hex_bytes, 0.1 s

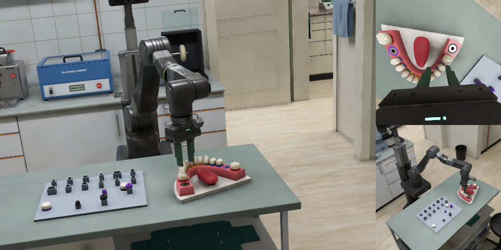R -57 588 1502, 0 100 0, -75 0 -66, 37. Base. Camera 1567, -3 30 95, 100 8 0

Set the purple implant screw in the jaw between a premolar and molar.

7598C580C804800711AA8800800800
